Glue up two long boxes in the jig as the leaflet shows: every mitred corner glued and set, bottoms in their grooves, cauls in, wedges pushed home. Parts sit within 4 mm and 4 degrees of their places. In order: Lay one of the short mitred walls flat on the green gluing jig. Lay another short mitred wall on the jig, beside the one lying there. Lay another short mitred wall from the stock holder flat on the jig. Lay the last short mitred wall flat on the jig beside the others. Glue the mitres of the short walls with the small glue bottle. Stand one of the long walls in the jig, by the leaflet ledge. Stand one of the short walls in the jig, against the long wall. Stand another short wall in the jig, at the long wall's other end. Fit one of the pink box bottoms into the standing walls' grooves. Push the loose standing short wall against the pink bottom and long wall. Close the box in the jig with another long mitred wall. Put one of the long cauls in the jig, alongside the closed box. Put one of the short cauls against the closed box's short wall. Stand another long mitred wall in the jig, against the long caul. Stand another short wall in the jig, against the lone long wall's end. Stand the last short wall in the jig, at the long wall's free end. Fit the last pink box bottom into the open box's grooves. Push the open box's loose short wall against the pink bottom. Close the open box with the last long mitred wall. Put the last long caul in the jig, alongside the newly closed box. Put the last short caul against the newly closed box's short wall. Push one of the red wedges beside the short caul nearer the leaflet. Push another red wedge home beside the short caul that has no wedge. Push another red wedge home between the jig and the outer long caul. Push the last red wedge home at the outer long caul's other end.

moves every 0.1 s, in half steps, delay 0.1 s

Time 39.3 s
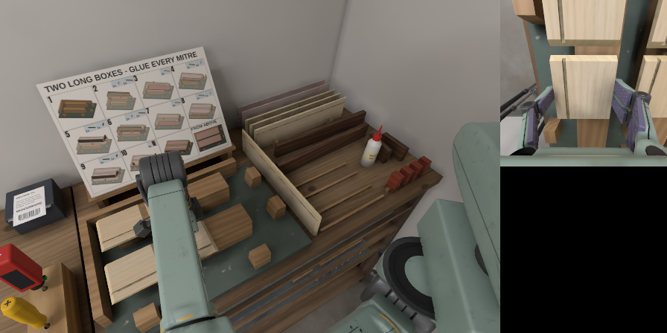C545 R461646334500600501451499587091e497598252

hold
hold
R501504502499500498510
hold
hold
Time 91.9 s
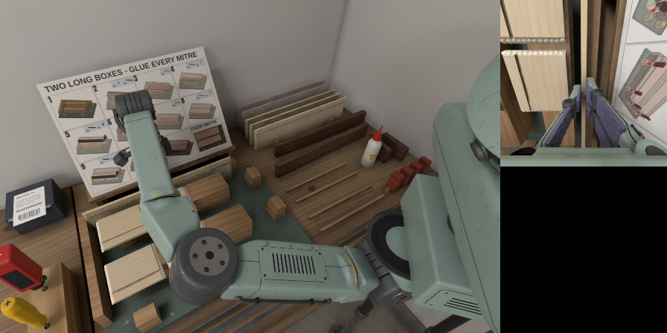C545 R437642379499600502451497587007e480601300

hold
hold
R497502497501500502510
R497502497501500502509
R497500499
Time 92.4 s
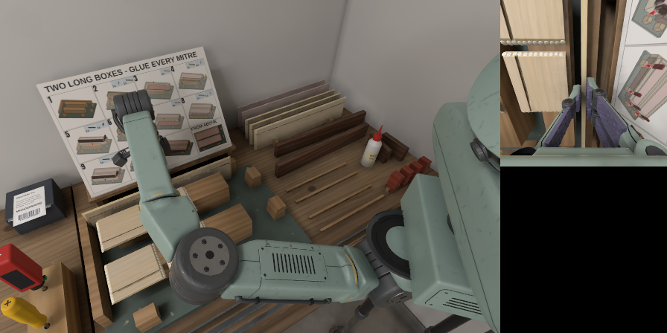C545 R436642378499600503450497587013e480602300

hold
hold
hold
hold
R499464498
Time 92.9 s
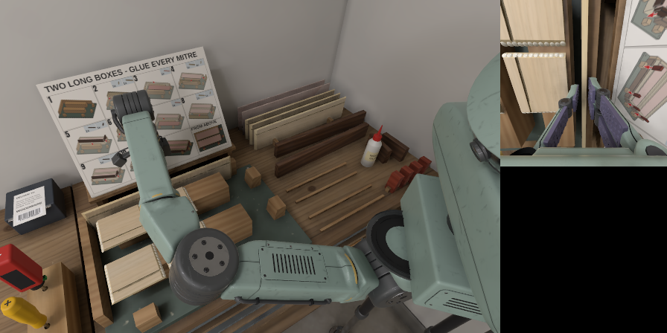C545 R436642379498600503451497587016e480601300

R498432490503500501518
R493434466514500509500
R486462437527500515500
R479490416535500518500
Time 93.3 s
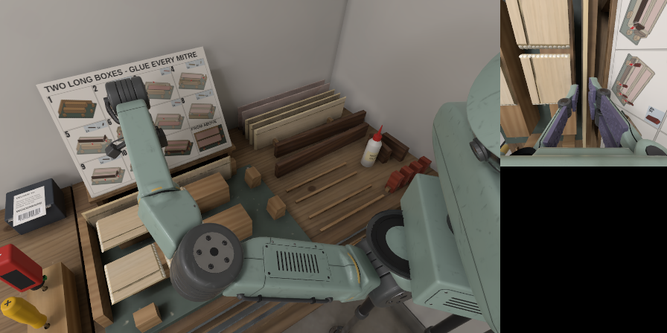C545 R435631374494599509451489586023e483598291

R479504409539500521500e536556352
R478512406541500522500
R478512406541500522500
R479512405541500522500
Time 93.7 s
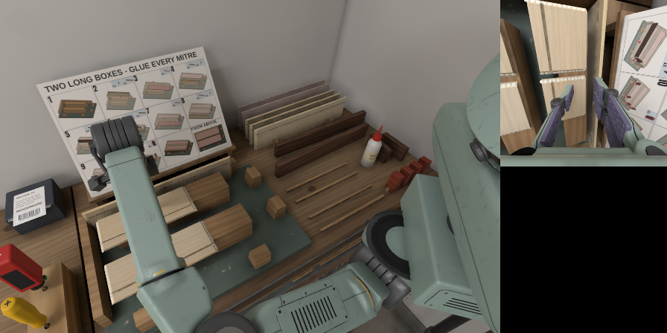C545 R431632356479591536455459579034e492612261

R482516410539500521500
R482526417535500518500
R482534428530500516500
R488526453520500512500
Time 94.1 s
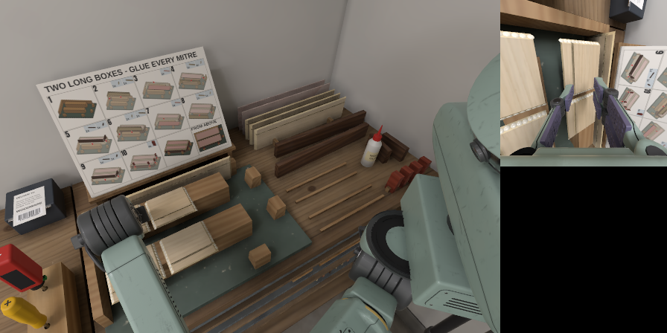C545 R427636338467575558463434565034e505632243

R496514478509500505500
R500504496503500501500
hold
hold
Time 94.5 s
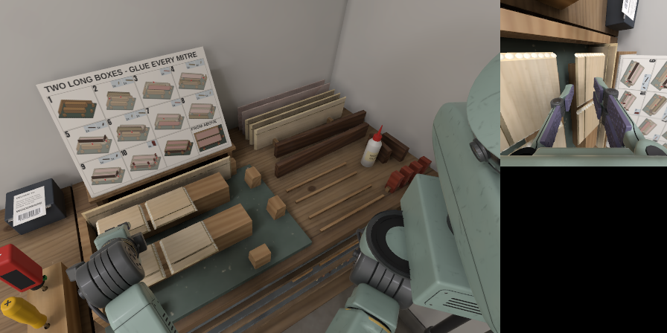C545 R426639333464569563466428560034e508637241

hold
hold
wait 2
R491514514
R482528526
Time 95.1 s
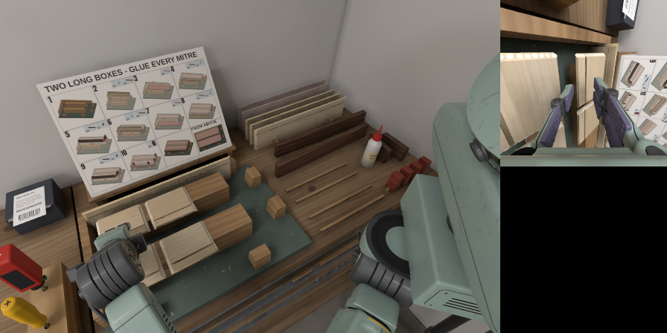C545 R426639333464569562466428560034e508637242

R480534532
R484528526
R491518516
hold
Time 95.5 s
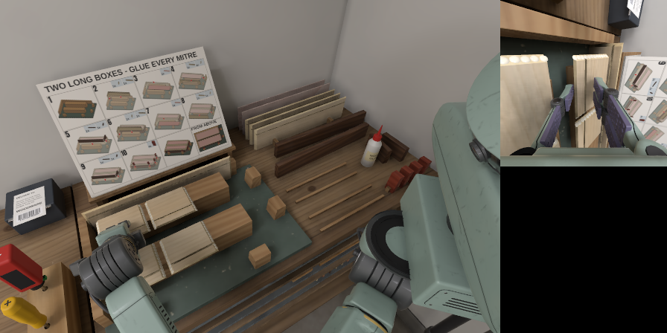C545 R422645339464569562465428560034e504639245

hold
hold
R500500500500500500466
hold
hold
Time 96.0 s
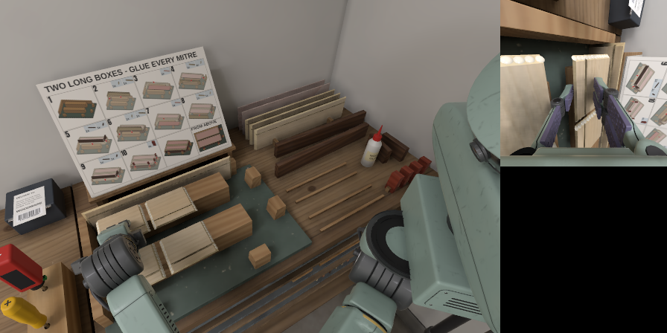C545 R422645339464569562465428560031e504639245

hold
hold
hold
hold
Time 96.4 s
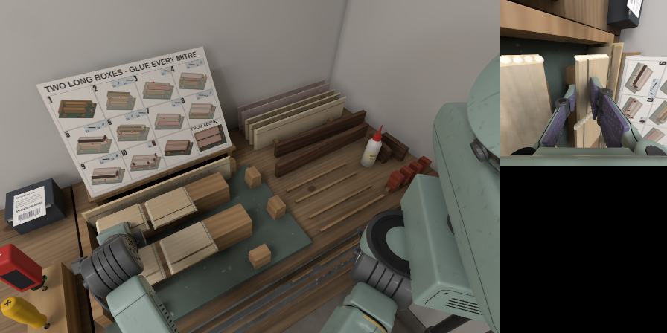C545 R422644339464568563466427559021e505640244

hold
hold
hold
R499502503491500495500
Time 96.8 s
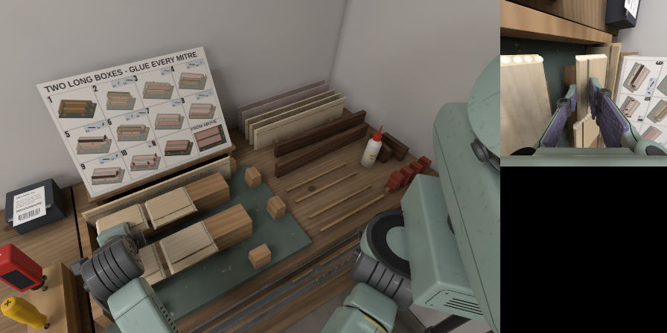C545 R422644339463567564467426558019e505640244

R496490506488500492500
R494472513483500490500
R488456520478500487500
R481442533473500485500
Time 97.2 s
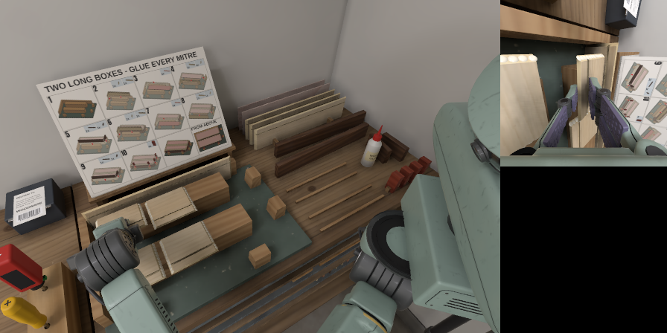C545 R421639341466572560464431563015e500630248

R476436542469500482500
R479438534454500475500
R488450518441504470500
R487456505447530487500
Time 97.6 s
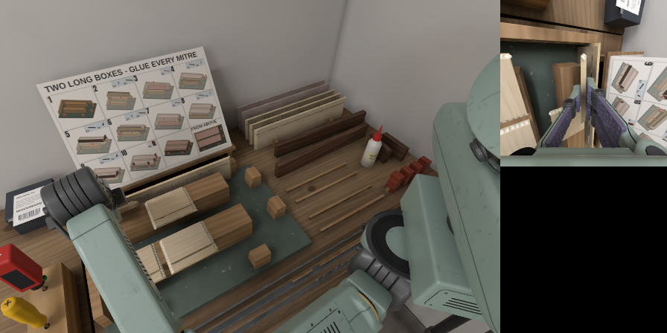C545 R417626347481592534456461580006e488606269

R480470493460558503500
R472482483470576510500
R471486486474580510500
R471484488476582510500
